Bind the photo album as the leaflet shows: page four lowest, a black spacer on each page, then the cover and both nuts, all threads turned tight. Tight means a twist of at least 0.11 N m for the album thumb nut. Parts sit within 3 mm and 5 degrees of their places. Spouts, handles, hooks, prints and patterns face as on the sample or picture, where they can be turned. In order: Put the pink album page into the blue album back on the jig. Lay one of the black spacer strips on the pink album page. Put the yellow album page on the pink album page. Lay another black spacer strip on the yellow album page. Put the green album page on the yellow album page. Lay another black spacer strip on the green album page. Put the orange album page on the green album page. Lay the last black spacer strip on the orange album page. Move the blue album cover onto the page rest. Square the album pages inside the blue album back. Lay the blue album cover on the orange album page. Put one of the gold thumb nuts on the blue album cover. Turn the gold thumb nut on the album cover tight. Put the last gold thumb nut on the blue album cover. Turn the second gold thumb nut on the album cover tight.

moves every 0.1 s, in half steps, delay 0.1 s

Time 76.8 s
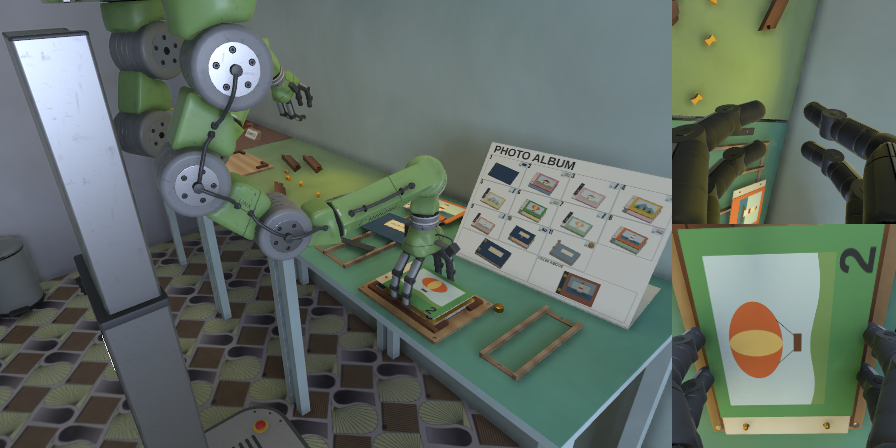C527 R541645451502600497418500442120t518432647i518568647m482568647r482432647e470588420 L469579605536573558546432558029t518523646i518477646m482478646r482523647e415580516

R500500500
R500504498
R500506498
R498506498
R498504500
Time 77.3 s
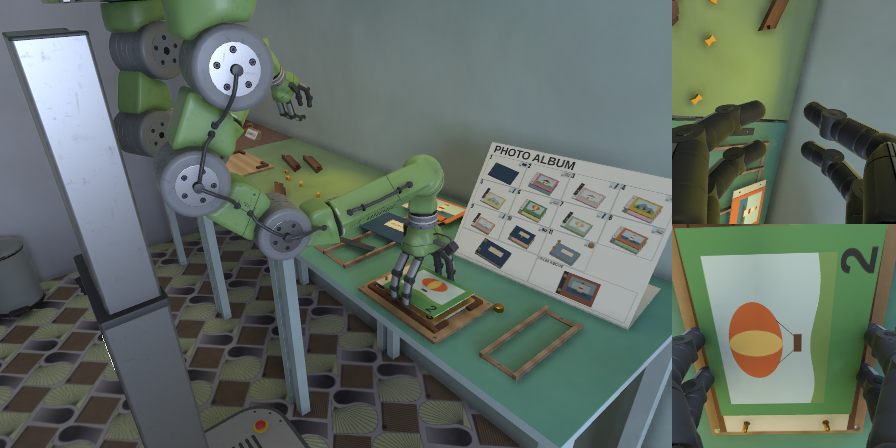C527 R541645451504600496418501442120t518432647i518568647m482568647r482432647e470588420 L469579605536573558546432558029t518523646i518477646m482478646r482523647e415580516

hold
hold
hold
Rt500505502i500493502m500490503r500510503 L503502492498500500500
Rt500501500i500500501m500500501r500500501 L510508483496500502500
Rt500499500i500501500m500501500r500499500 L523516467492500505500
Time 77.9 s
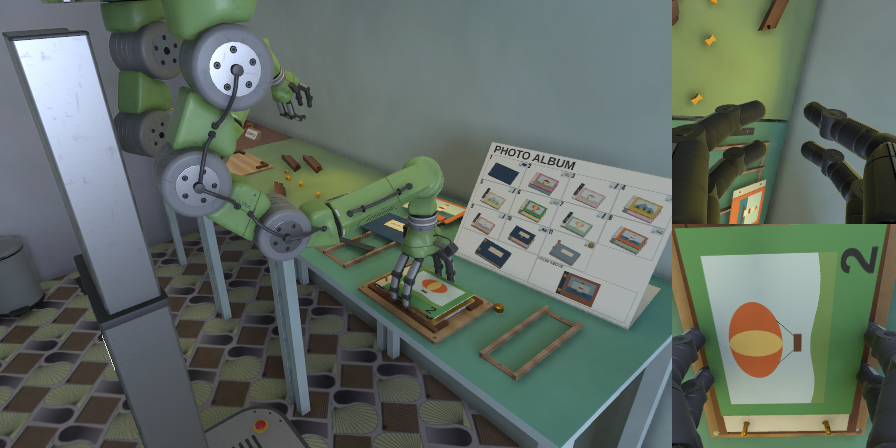C527 R541646452504600496418501442120t518432647i518568647m482568647r482432647e469588420 L470579604536573558546432558029t518523646i518477646m482478646r482523647e415580516

R500496498t500499500i500501500m500501500r500499500 L535524452489500507500
R500488498t500498500i500501500m500501500r500498500 L545534435485500510500
R500476496t500497500i500502500m500502500r500498500 L550544424481500512500
R505458491502500496500m500502500r500498500 L550548416479500512500
R518444484501502490500t500498500i500502500m500502500r500498500 L545550413479500512500
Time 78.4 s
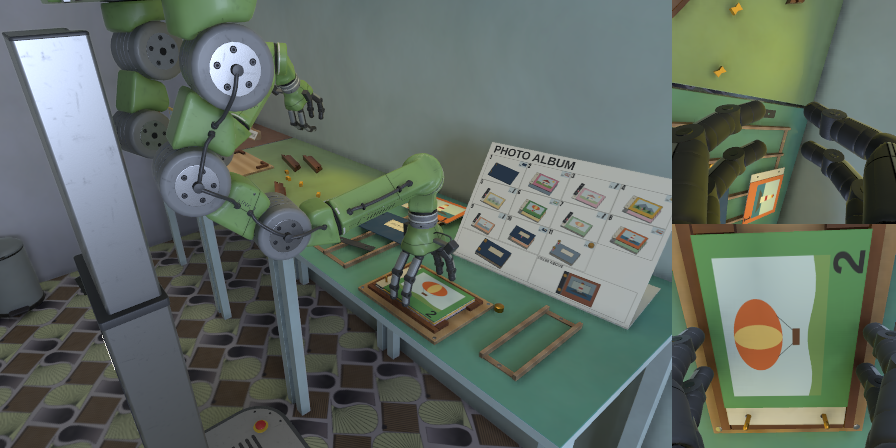C527 R541644451504600496418501442126t518429647i518571647m482571647r482429647e470588420 L480587591530582549550443565029t518523646i518477646m482478646r482523647e418580513

R541444468502506480500r500498500 L543552411479502512500
R563450449503510472500m500501500 L539554411481502512500
R578458438504512463500i500501500 L535556412481500512500
R582466433504510461500 L531556410481500512500
R583476431506510459500 L529556409481500512500
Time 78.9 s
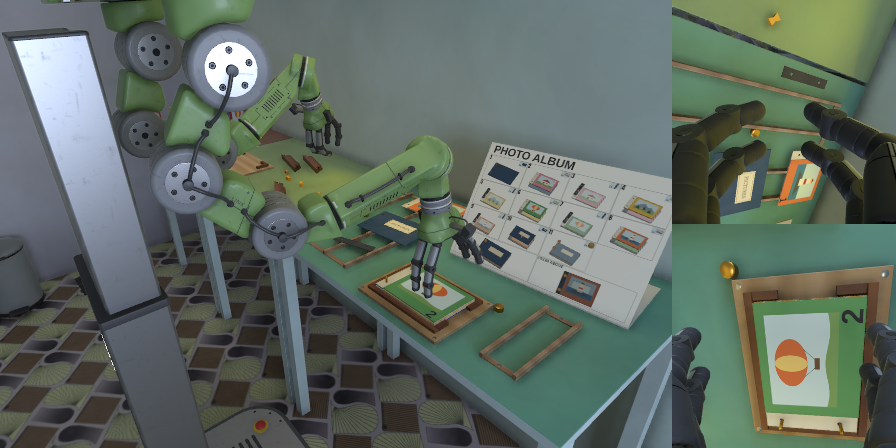C527 R554631442523597498417519447126t518427647i518574647m482574647r482426647e469587418 L491602568520592534555460573029t518523646i518477646m482478646r482523647e421580509

R585484433508512459500 L525558409481500510500
R585490433508512459500 L521560409481500510500
R584494435508510459500 L517560410481502510500
R572498442506508463500 L515560410481502510500
R559500452507508469500 L513560408481500510500
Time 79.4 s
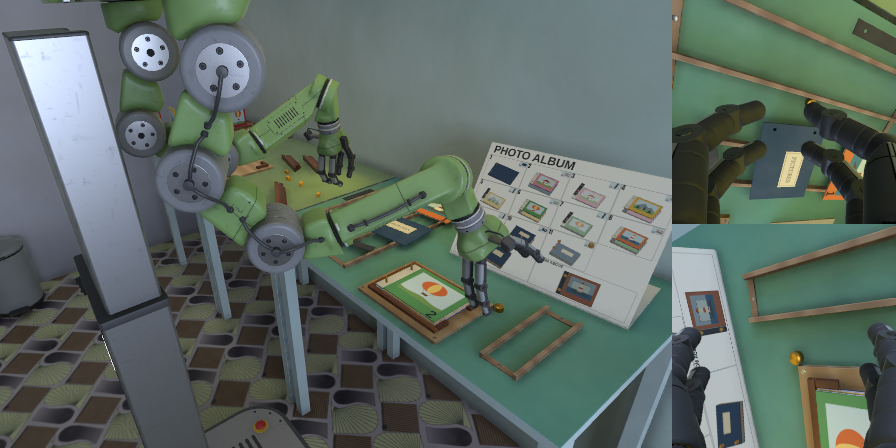C527 R578627425555584501424550458126t518427647i518574647m482574647r482426647e469592416 L498617545511598519558478578029t518523646i518477646m482478646r482523647e424582505

R539500468506506477500 L509562411483500510500
R522500480503504486500 L505560415483500510500
R509500491 L502552425485500508500
L500542438488500505500
L500528458492500503500
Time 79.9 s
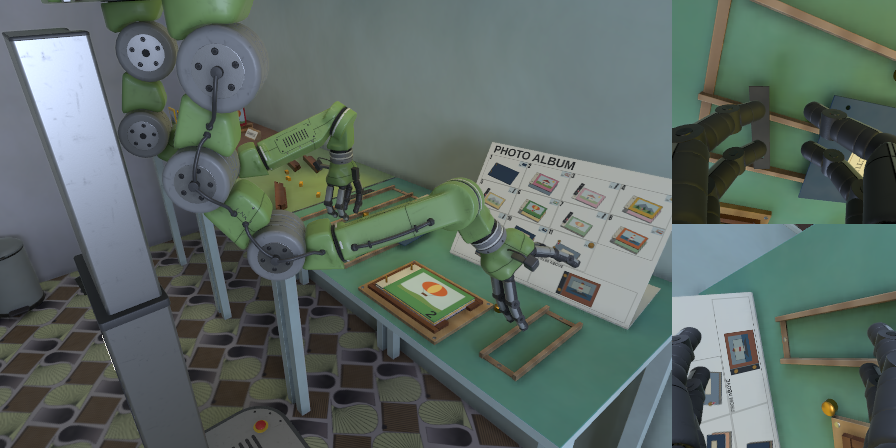C527 R588627417568573501432563463126t518427647i518574647m482574647r482426647e470594415 L500633522502600504559496580029t518523646i518477646m482478646r482523647e426586501

L499518474494500503500
L499508488
R498498500
hold
hold
hold
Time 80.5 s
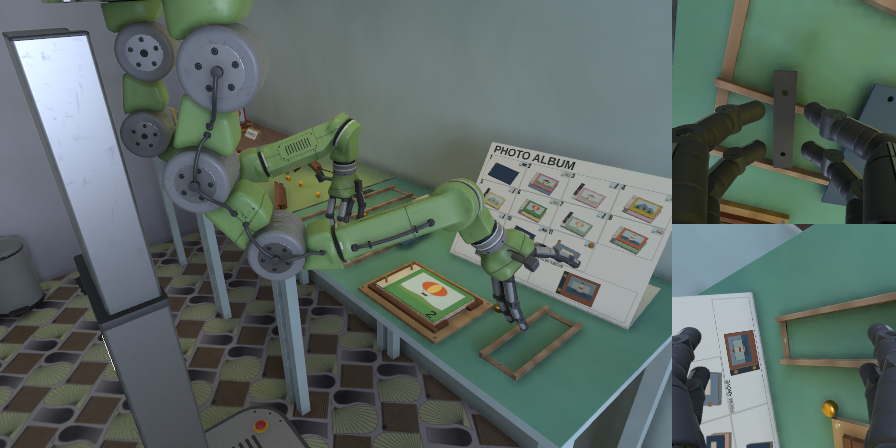C527 R588627417568573501432563463126t518427647i518574647m482574647r482426647e470594415 L501638515500600500559500580029t518523646i518477646m482478646r482523647e426587500

hold
R496498502 L496498504
L494498505
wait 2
L498500500
Lt500499500r500499500
L498504500i500502500m500502500r500497499
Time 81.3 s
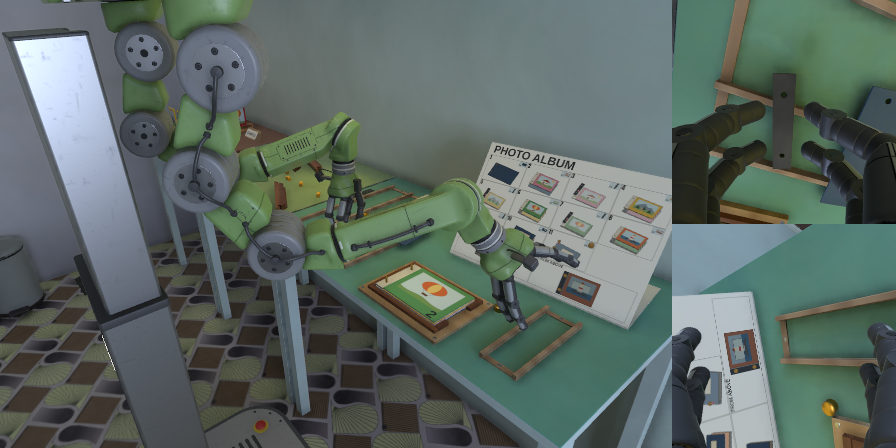C527 R588627418568573501432563463126t518427647i518574647m482574647r482426647e469594415 L500638516500600500559500580029t518523646i518477646m482478646r482523647e426587500

L498510500t500495499i500507499m500507499r500492498
L496522500t500498500i500502500m500502500r500498500
L496534500500502498500t500497499i500503499m500503499r500497499
L496538500t500501501i500499501m500498501r500502501
L498532500t500500501m500499501r500501501
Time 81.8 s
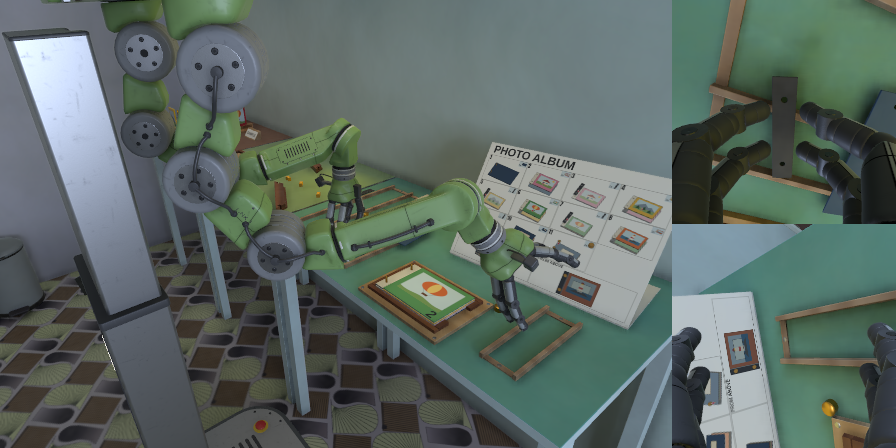C527 R588627418568573501432563463126t518427647i518574647m482574647r482426647e469594415 L500642516500600500560500580023t518519646i518481646m482481646r482519646e425589500

L498524498t500497501i500503501m500503501r500497501
L498516498t500495500i500505500
L498508500t500494500i500505500m500505500r500495500
Lt500495500i500505500m500505500r500495500
Lt500497498i500505498m500505498r500495498
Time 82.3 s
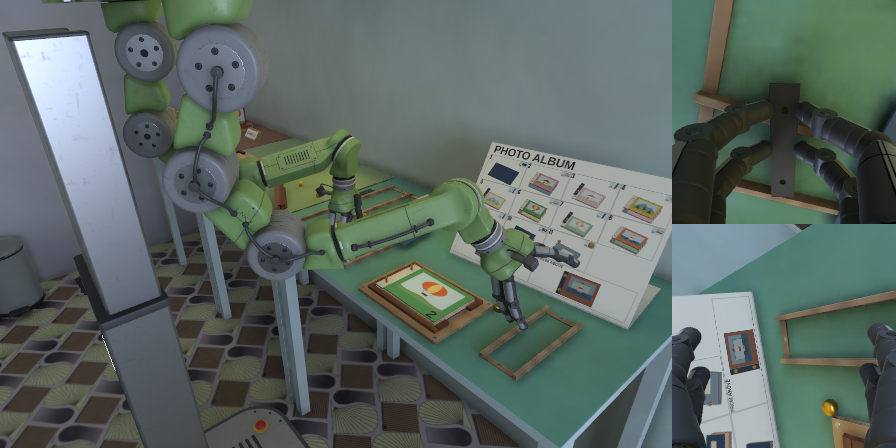C527 R588627418568573501432563463126t518427647i518574647m482574647r482426647e469594415 L500648516500600500560500580016t518516647i518484647m482483647r482516647e425591500

L496502500t500495497i500509496m500509496r500492496
hold
Lt500494498i500510497m500510497r500490497
Lt500494499i500511497m500511497r500489497
L498496502t500493498i500512496m500512496r500487496
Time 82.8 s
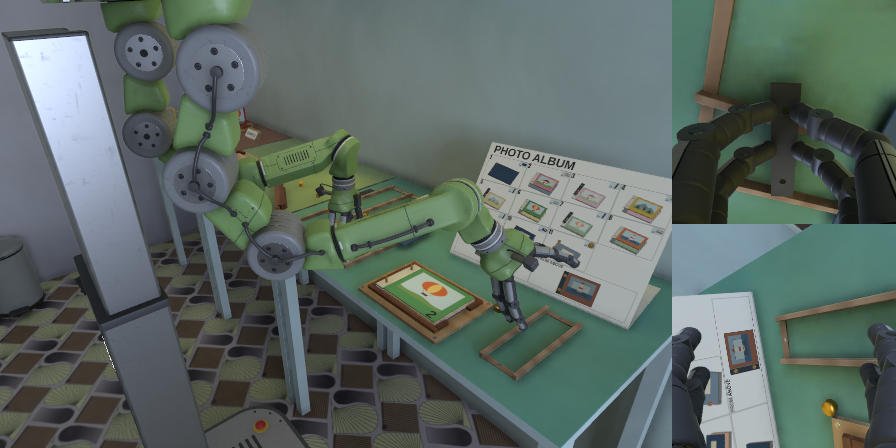C527 R588627418568573501432563463126t518427647i518574647m482574647r482426647e470594415 L500648516501600500560500580009t518511645i518487646m482487646r482514646e425591500

L498488500t500493497i500513495m500513495r500486495
L498470500500498500500t500492497i500514494m500514494r500485494
L500450496t500491496i500515493m500516493r500483493
L512444477500480500500t500490495i500517492m500517492r500482492
L529450451500456502500t500489495i500518492m500518492r500481492
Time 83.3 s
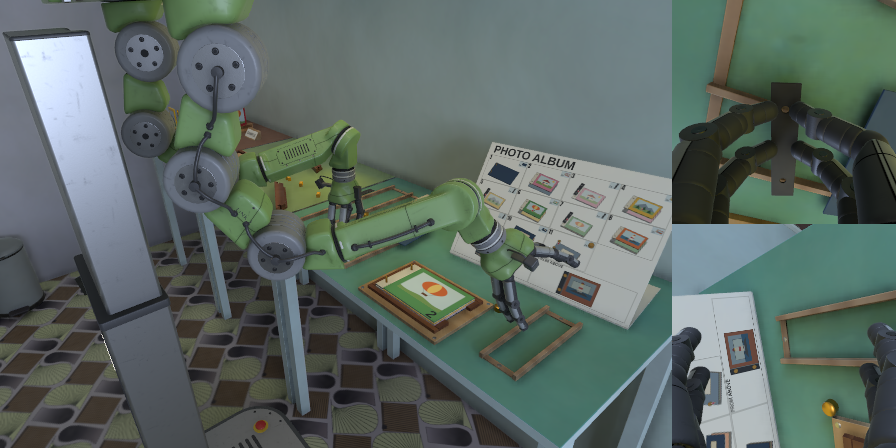C527 R588627418568573501432563463126t518427647i518574647m482574647r482426647e470594415 L501641515501600500559500581008t518511646i518487646m482487646r482514647e425589500

L545464429500438502500t500488494i500519491m500519491r500479490
L552478418498428500500t500487494i500520490m500520490r500478490
L555490414498424500500t500486493i500522489m500522489r500477489
L555498412500424500500
L553504414500424500500
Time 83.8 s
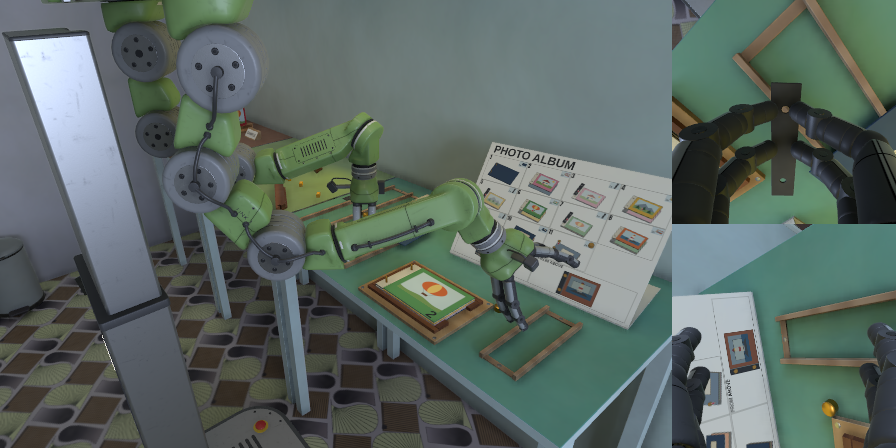C527 R588627418568573501432563463126t518427647i518574647m482574647r482426647e469594415 L514634496499600500503500600008t518511646i518487646m482487646r482514647e437587496

L550510416498426498500
L543510427498434498500
L536510442500446498500
L526508459500462498500
L515506474498476498500
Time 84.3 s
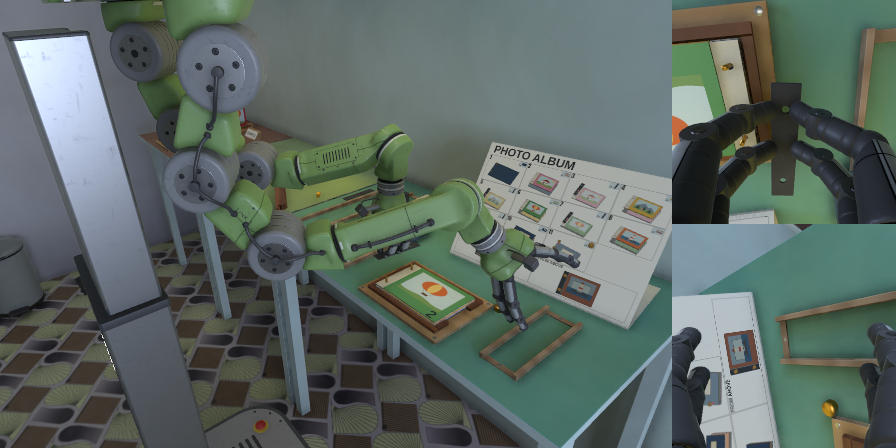C527 R588627418568573501432563463126t518427647i518574647m482574647r482426647e469594415 L526637477499600501449499586008t518511646i518487646m482487646r482514647e450584489

L505502487498488498500
hold
hold
L495498494
L495500488
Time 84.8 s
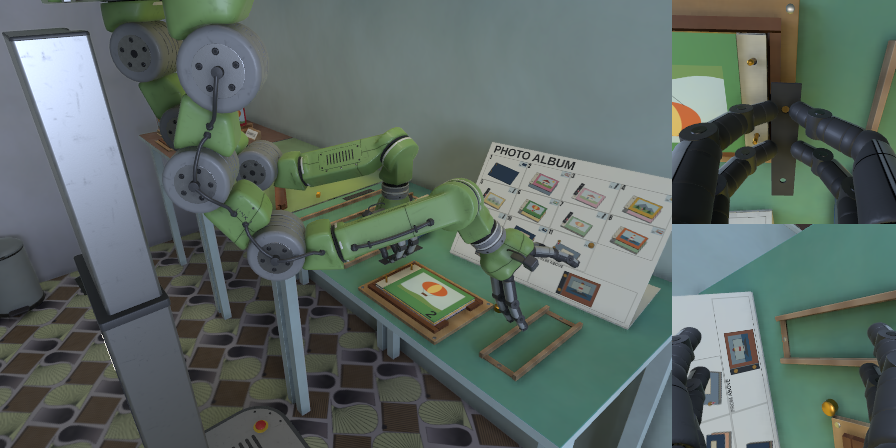C527 R588627418568573501432563463126t518427647i518574647m482574647r482426647e469594415 L528638475500600500442500582008t518511646i518487646m482487646r482514647e452583487

L492502477
L489502467
L486500461
L486500461
L489500471
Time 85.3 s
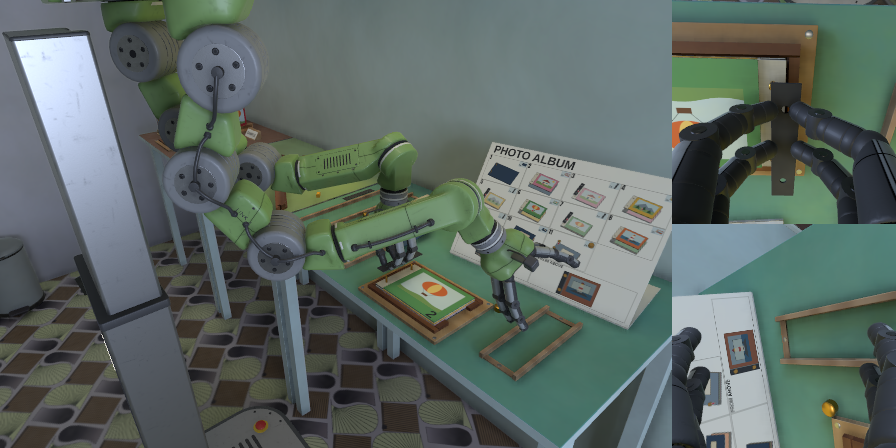C527 R588627418568573501432563463126t518427647i518574647m482574647r482426647e469594415 L526638467500600500442500582008t518511646i518487646m482487646r482514647e451584485

L492500483
L497500492
L498504498
L498506500
L496510500
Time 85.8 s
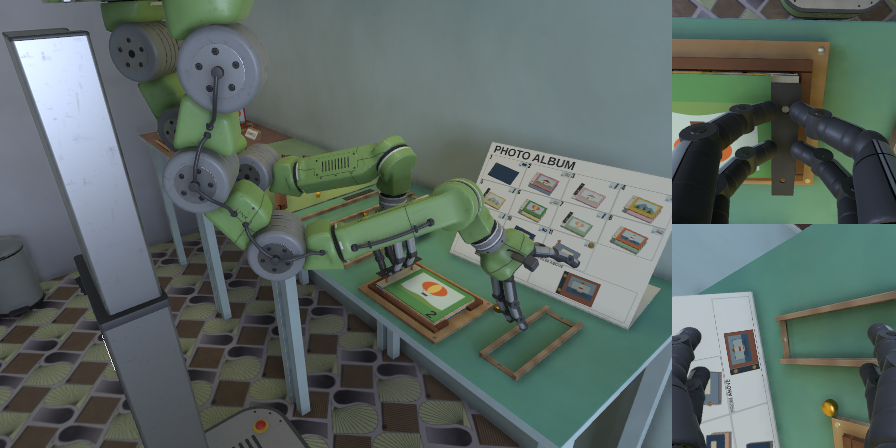C527 R588627418568573501432563463126t518427647i518574647m482574647r482426647e469594415 L525639464500600500442500582008t518511646i518487646m482487646r482514647e451584483

L496512500
L496512500
L498512500
L498510500500500498500
L498508500
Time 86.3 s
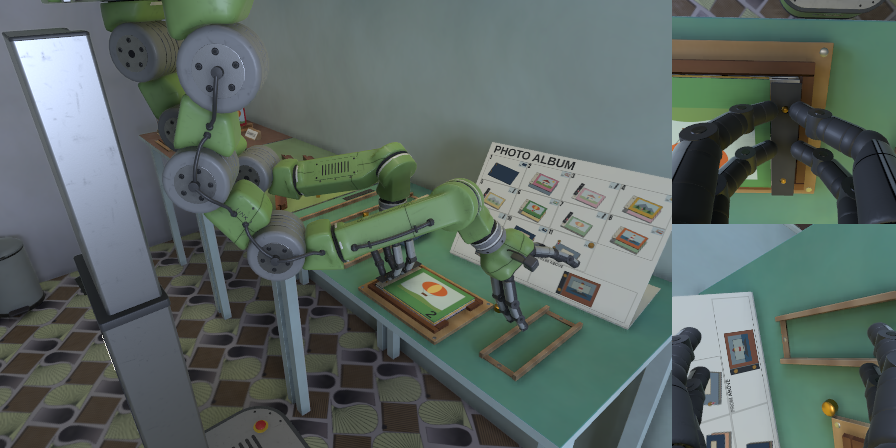C527 R588627418568573501432563463126t518427647i518574647m482574647r482426647e469594415 L525642464500600500443500582008t518511646i518487646m482487646r482514647e450585483

L498504500
L498502500
hold
hold
hold
R498488500 L498500500
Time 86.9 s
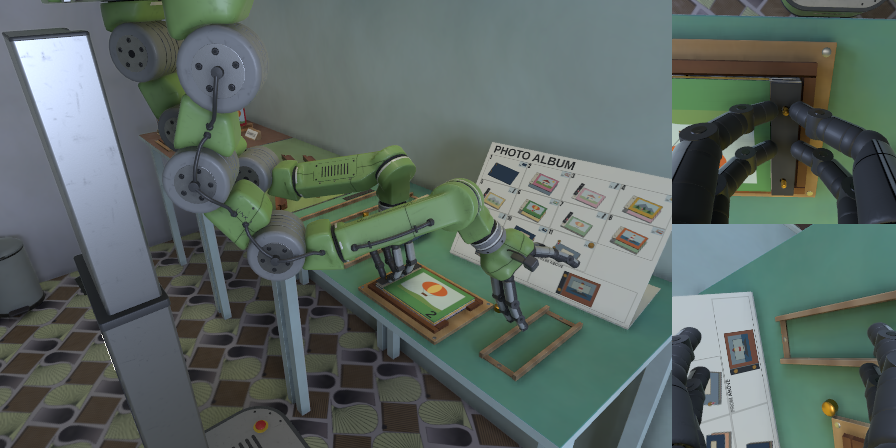C527 R588627418568573501432563463126t518427647i518574647m482574647r482426647e469594415 L525644464500600500442500582008t518511646i518487646m482487646r482514647e450585483

R496478500 L498504500
R496460500 L496506500
R496442500 L496504500
R498420500 Lt500492496i500514493m500515493r500484493
R498406500 L498500502t500503499i500501498m500501498r500498498
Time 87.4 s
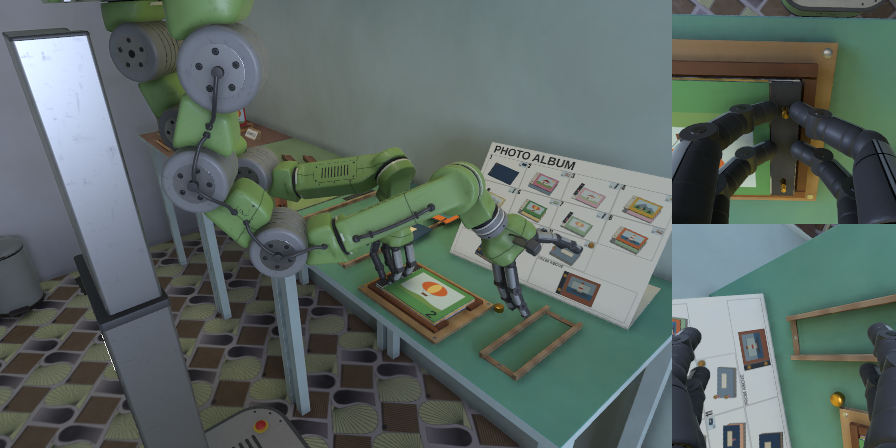C527 R588618418568573501432563463126t518427647i518574647m482574647r482426647e470593415 L525645464500600500442500582008t518511646i518487646m482487646r482514647e450586483

R498396500e530468499 Lt500511501i500491500m500491500r500508500e502502500
R498392500e532462501 L498496500t500512501i500489501m500489501r500509500e502504500
R498392500 L496488500i500489502m500489502r500510501
R498392500 L496476502t500503501i500495501m500495501r500505501
R498394500 L495462513502502496500r500501500
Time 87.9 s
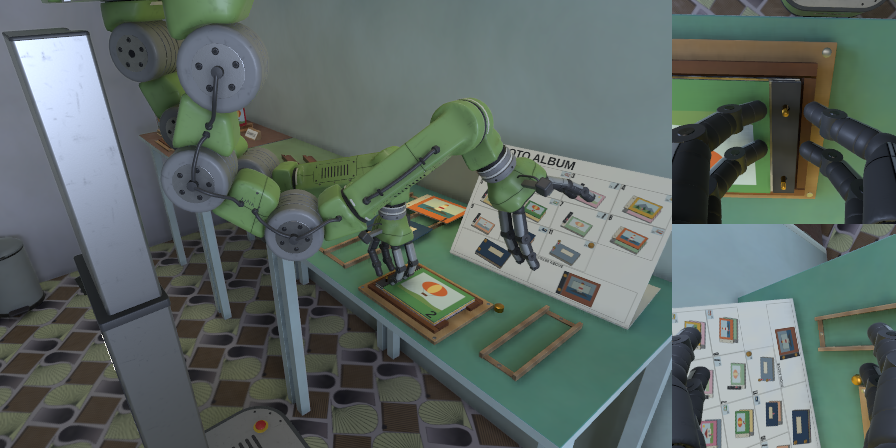C527 R588591418568573501432563463126t518427647i518574647m482574647r482426647e478585415 L525644464500600500442500582030t518523647i518478647m482477647r482523647e450586483

R496400500 L491450527503506490500t500499500
R496414500 L482448556506512479500
R496430500 L474454583509518469500
R496450502 L470462600512522465500
R494468503 L471470608514524462500
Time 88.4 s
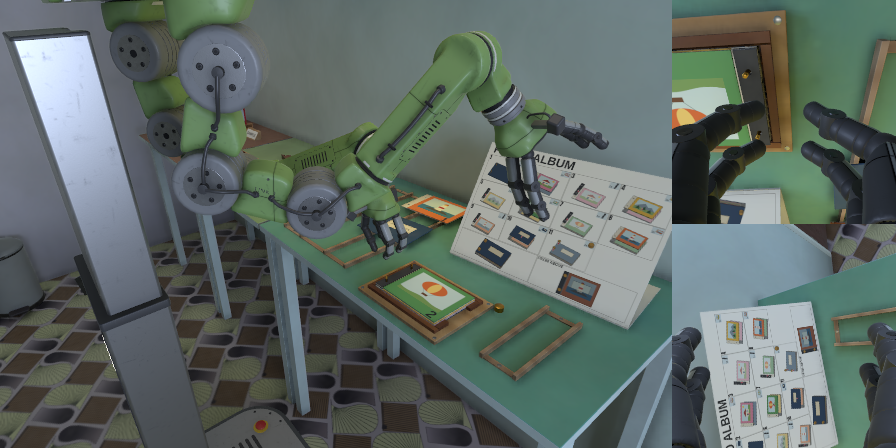C527 R588569417568573501432563463126t518427647i518574647m482574647r482426647e487575416 L522632477518598504451506587030t518522647i518477647m482477647r482523647e440591487

R496486500 L473480609516524462500
L473486609518524460500
L473492607522522461500
R498498500 L473494603522520461500
L473498591521518466500
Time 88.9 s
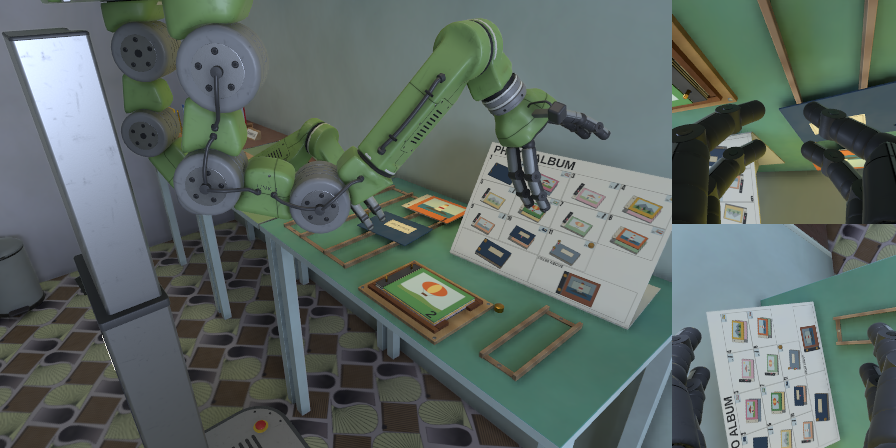C527 R588567417568573501432563463126t518427647i518574647m482574647r482426647e489573416 L516627505551586511473504596030t518522647i518477647m482477647r482523647e414600495

L478500575517514472500
L485500552512508481500
L491500531509504489500
L495500515
L497500506502500498500
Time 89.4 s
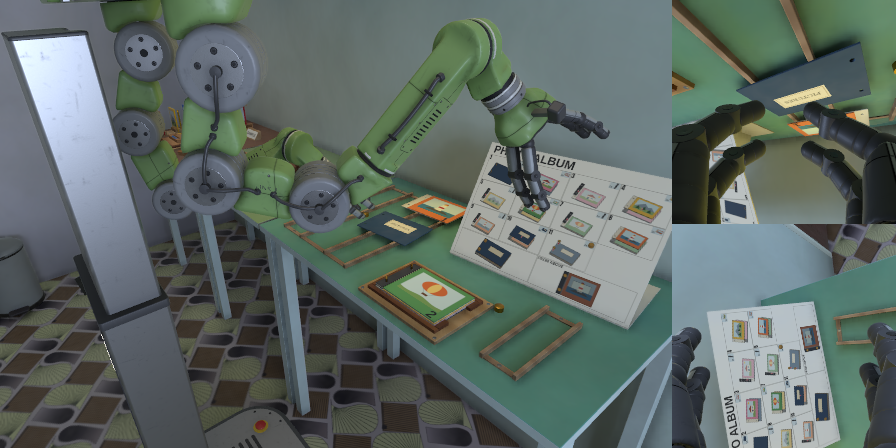C527 R588567418568573501432563463126t518427647i518574647m482574647r482426647e489573416 L512627519566573514483496598030t518522647i518477647m482477647r482523647e399602495

hold
hold
hold
hold
B502501504
B509502517
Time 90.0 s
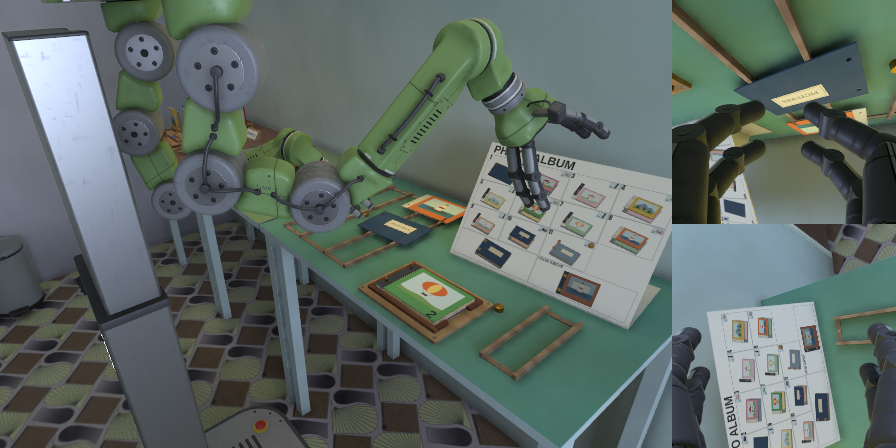C527 R588567418568573501432563463126t518427647i518574647m482574647r482426647e489573416 L512627520567573515482496598030t518522647i518477647m482477647r482523647e398602494

B519504534
L500502504 B528507551
R505502512500500500500 B534509562
B537510569
B537510569
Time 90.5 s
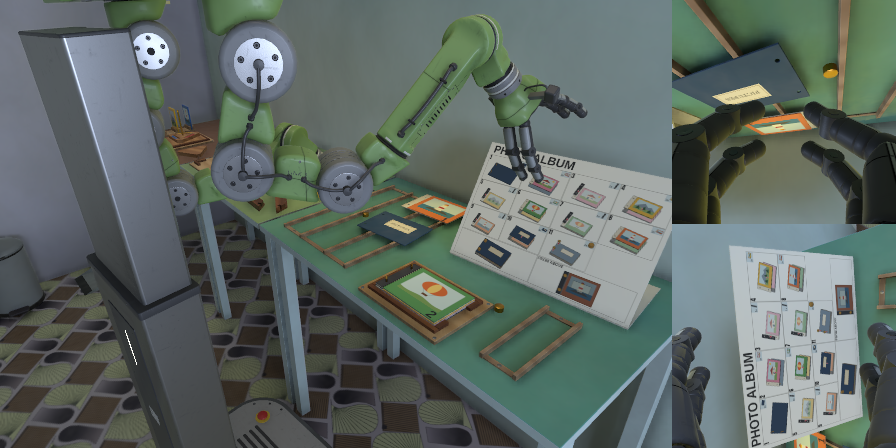C527 R598567455567573512439564453126t518427647i518574647m482574647r482426647e499573434 L507627544564573525467496594030t518522647i518477647m482477647r482523647e398602500

B534510562
B528508552
R491494491 B519505537
B509502518
hold
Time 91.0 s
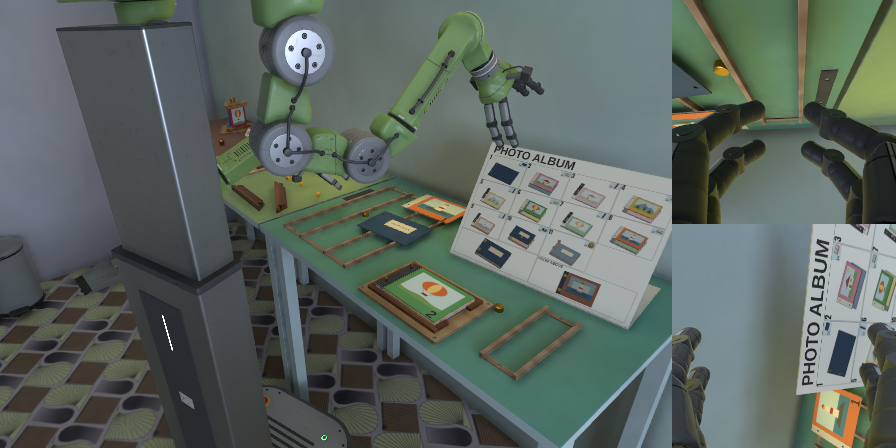C527 R601567502564573524449563442126t518427647i518574647m482574647r482426647e508573464 L495627572558573536450497587030t518522647i518477647m482477647r482523647e396602509

hold
hold
hold
hold
hold
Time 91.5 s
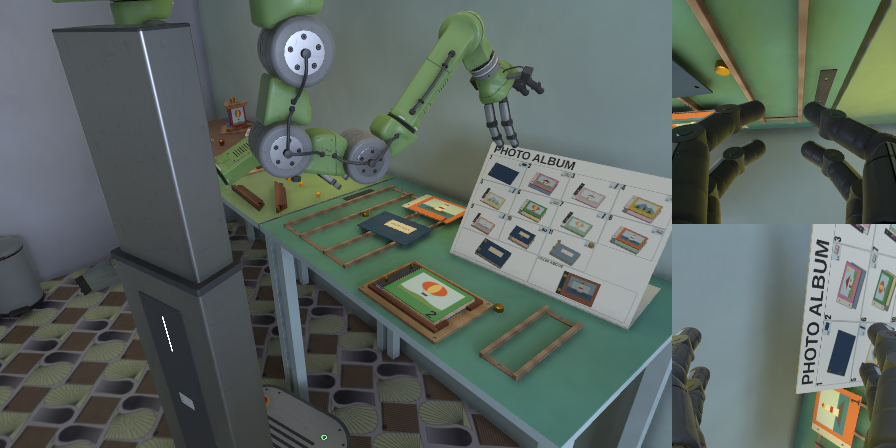C527 R601567500564573524449564443126t518427647i518574647m482574647r482426647e509573465 L496627571558573536450496587030t518522647i518477647m482477647r482523647e396602509

hold
hold
hold
hold
R495504507500500502500
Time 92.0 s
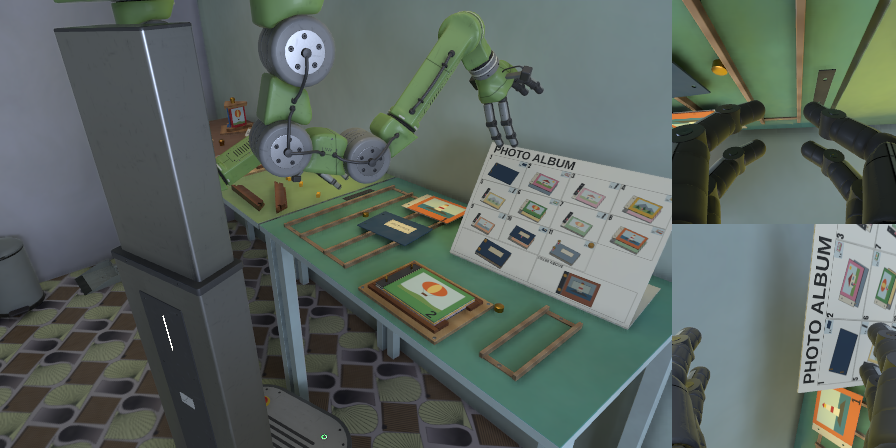C527 R601567501564573524449564442126t518427647i518574647m482574647r482426647e509573466 L495627571558573536450496587030t518522647i518477647m482477647r482523647e396602509

R490510517498500504500
R481520532497500506500
R475528545497500510500
R466542560495502515500
R461550568494502519500
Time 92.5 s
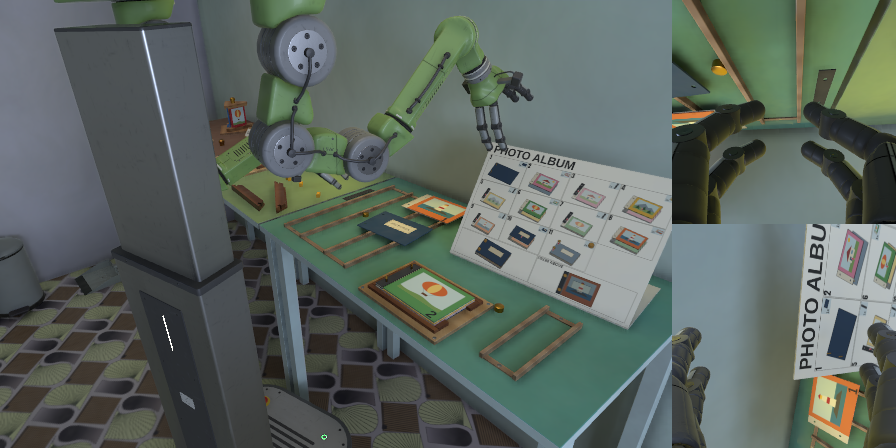C527 R598572509559577523445559441126t518427647i518574647m482574647r482426647e508573468 L496627572558573536450496587030t518522647i518477647m482477647r482523647e397602509

R460558575494500521500
R460564577494500521500
R462568574494500523500
R463570572492502523500
R465572570492502523500
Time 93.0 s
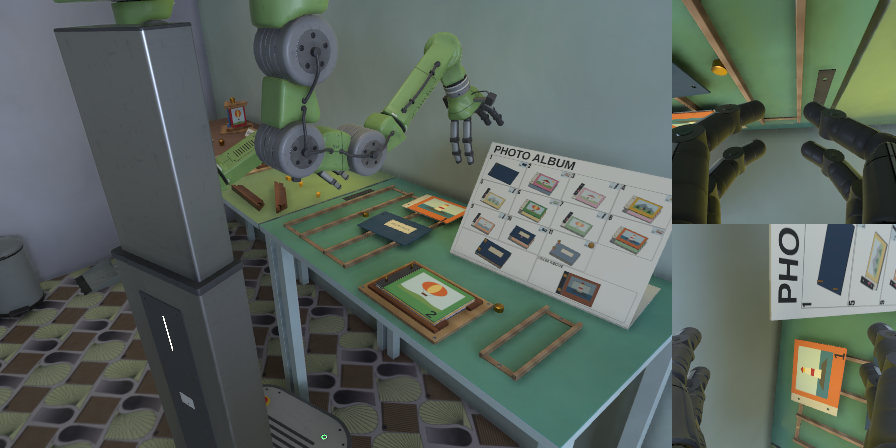C527 R587589528544588517434544439126t518427647i518574647m482574647r482426647e508573475 L496627572558573536450496587030t518522647i518477647m482477647r482523647e397602509

R467576568494500523500
R469578566494500523500
R472580561494502523500
R476584557493502525500
R478588555493500525500
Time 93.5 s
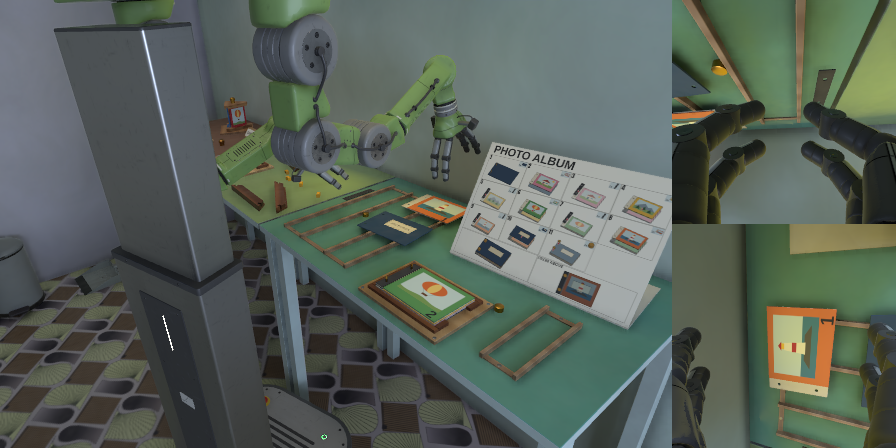C527 R579610545524597509426524437126t518427647i518574647m482574647r482426647e511573485 L496627572558573536450496587030t518522647i518477647m482477647r482523647e396602509

R481588550492500523500
R484588544494502523500
R488578535496502521500
R491564527498500516500
R496542517499500510500
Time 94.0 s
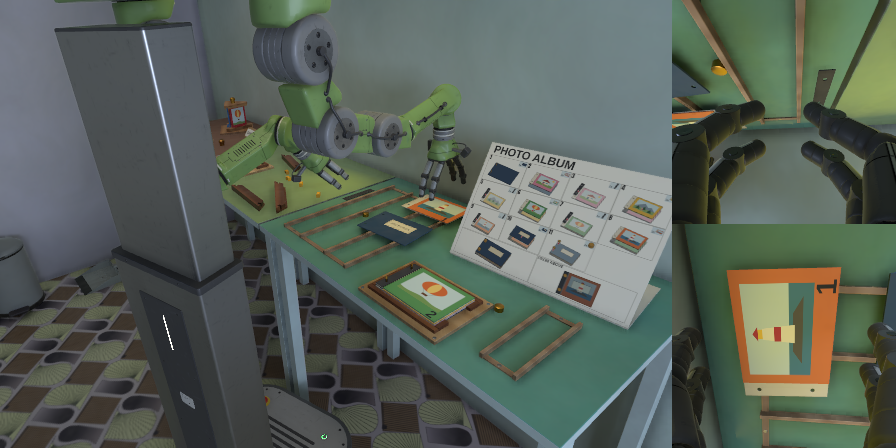C527 R574632556504600501422504437126t518427647i518574647m482574647r482426647e519571497 L496627572558573536450496587030t518522647i518477647m482477647r482523647e396602509

R497524508499500506500
R498510502
hold
hold
hold
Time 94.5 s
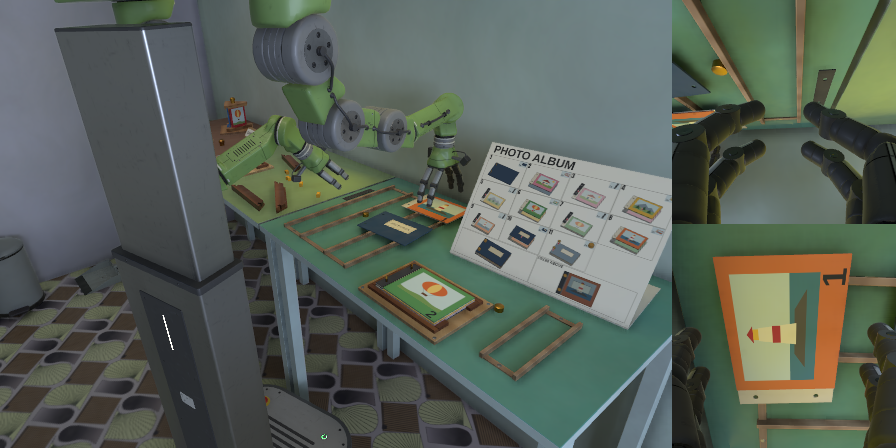C527 R574638558500600500422500437126t518427647i518574647m482574647r482426647e522570501 L496627572558573536450496587030t518522647i518477647m482477647r482523647e396602509

R498498498
R498500498
R498506498
R498514498
R500530498
R500542496502502498500
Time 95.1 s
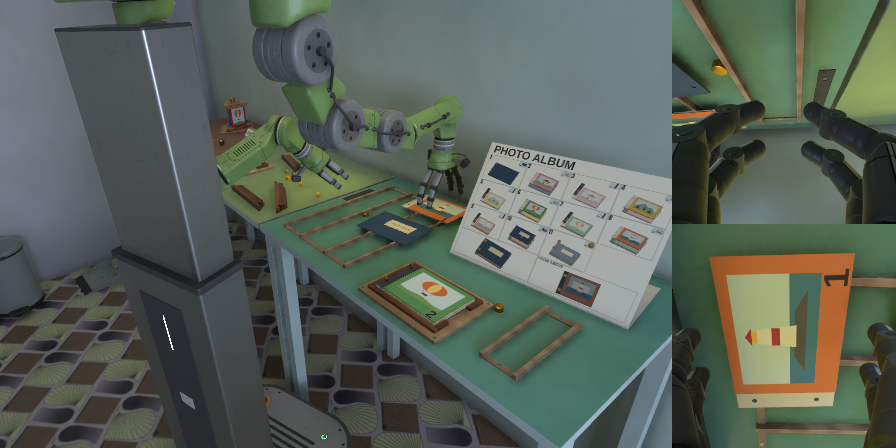C527 R573640558500600500422500437126t518427647i518574647m482574647r482426647e522571501 L496627572558573536450496587030t518522647i518477647m482477647r482523647e396602509

R500542496
R498534498
R498522500500500500500
R498514498
R498504498
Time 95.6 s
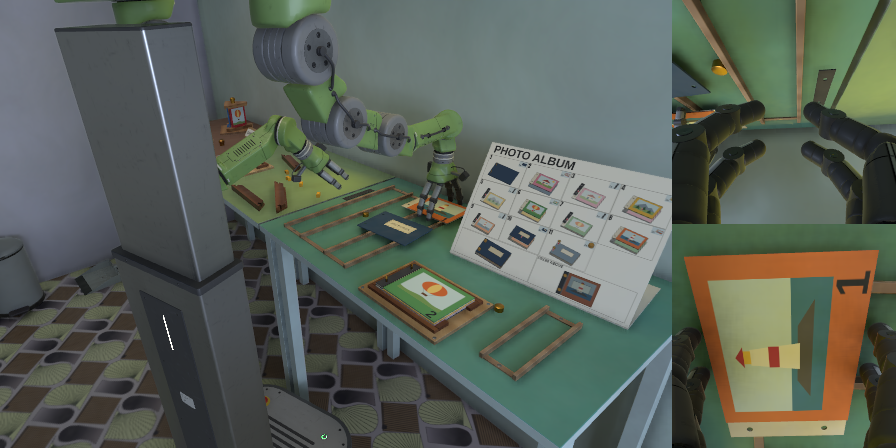C527 R574649558500600500422500438126t518427647i518574647m482574647r482426647e522573501 L496627572558573536450496587030t518522647i518477647m482477647r482523647e396602509

R498502498
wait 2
R498498498
Rt500504500i500495500m500495500r500505500
hold
Rt500504499
Rt500503499i500497499m500501499r500499499
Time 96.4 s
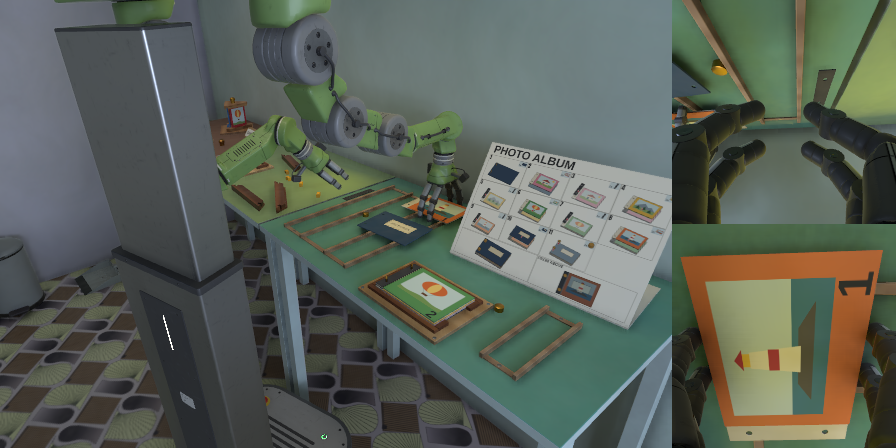C527 R574650558500600500422500438124t518430647i518570647m482570647r482430647e523573501 L496627572558573536450496587030t518522647i518477647m482477647r482523647e396602509

Rt500502501i500496502m500495502r500505502
Rt500506503i500489504m500487504r500513504
Rt500511504i500481505m500480505r500520505
Rt500512503r500519504
hold
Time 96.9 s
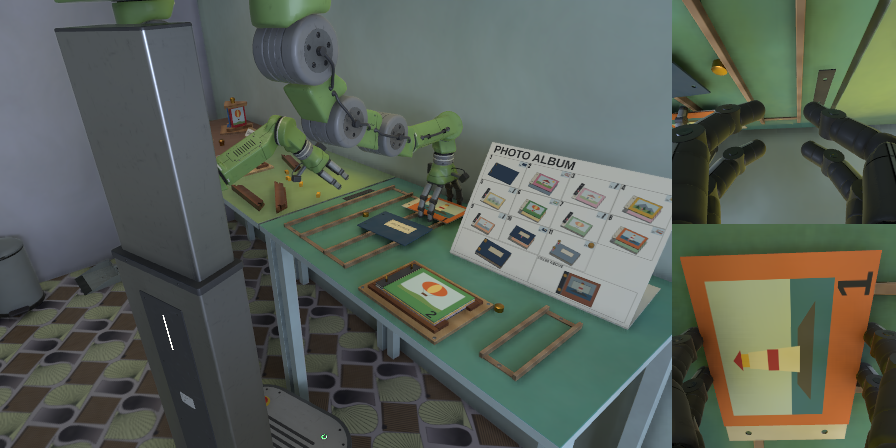C527 R574650558500600500422500438120t518431648i518568648m482568648r482432647e523573501 L496627572558573536450496587030t518522647i518477647m482477647r482523647e396602509

Rm500483503
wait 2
R498490498
R498480498
R498460498
R493444495500498500500
R474436481500488500500
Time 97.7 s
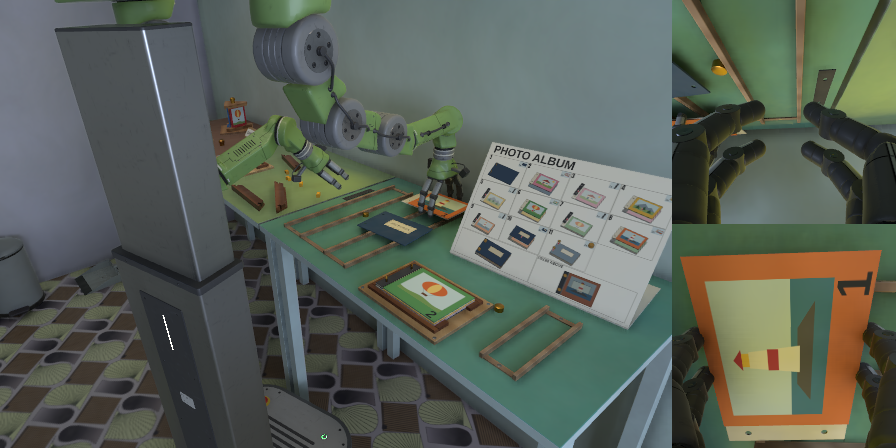C527 R574645558500600500422501438120t518431648i518568648m482568647r482432647e522573501 L496627572558573536450496587030t518522647i518477647m482477647r482523647e396602509

R452438463500478500500
R432452447500468500500
R421468438498464500500
R415484432498460500500
R415492434498460502500e433514435 Le502502502
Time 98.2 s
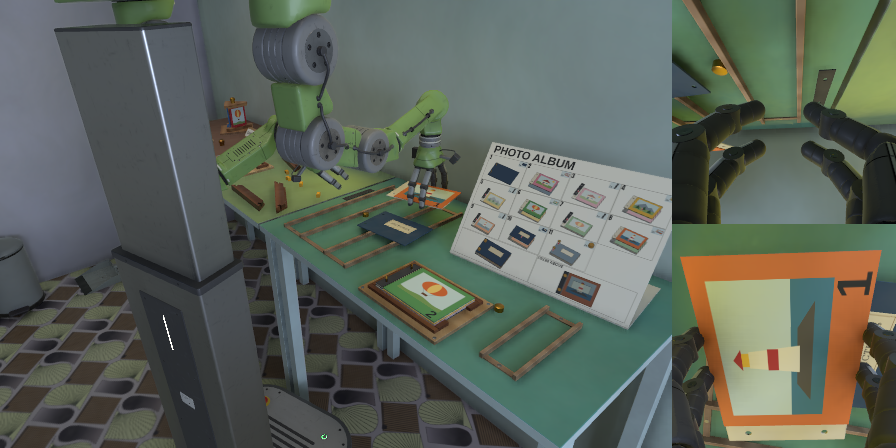C527 R560633546501600501439502421120t518431648i518568648m482568647r482432647e510577489 L495627571558573536450496587030t518522647i518477647m482477647r482523647e396602509

R417500434498460502500e435510434
R423506438498462502500e439508436 Le500496500
R432508445498466500500
R443510456498472500500
R461506470498482502500
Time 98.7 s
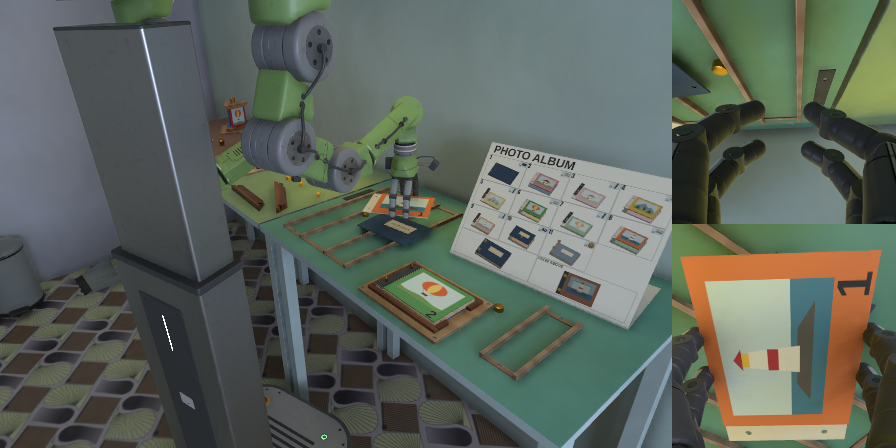C527 R541633531501600501467502405120t518431648i518568648m482568647r482432647e494581471 L495627572558573536450496587030t518522647i518477647m482477647r482523647e396601509

R476504482498490502500
R489502491
hold
hold
hold
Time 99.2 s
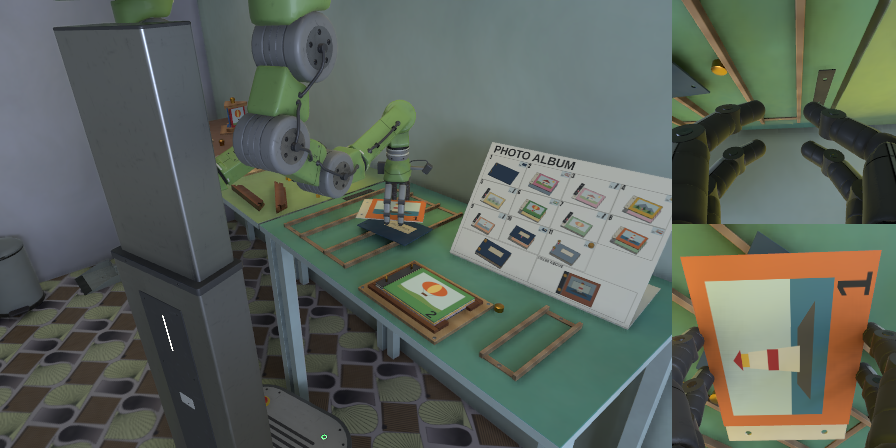C527 R536634527500600500474501403120t518431648i518568648m482568647r482432647e490582466 L496627572558573536450496587030t518522647i518477647m482477647r482523647e397601509

hold
hold
hold
R500500498
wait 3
B499500497
B496500489
